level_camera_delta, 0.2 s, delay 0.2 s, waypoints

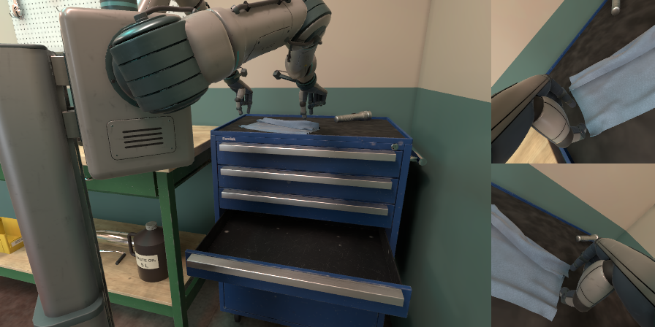R 220 145 1033, 3 97 23, 61 -20 77, 18, tips 15 22 122, 15 73 123, 6 37 87, -9 31 78, -19 32 70. L -6 153 1185, -1 100 -2, -59 -2 -81, 17, tips 15 -22 122, 15 -72 123, 6 -36 87, -9 -31 78, -18 -33 70. Camera 606, -1 30 95, 100 2 0

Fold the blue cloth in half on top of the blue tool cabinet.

R495513497492499503500t500500500i500500500m500500499r500500499l500500500 L500509500500500500495t500499500i500501500m500500500r500500499l500500500
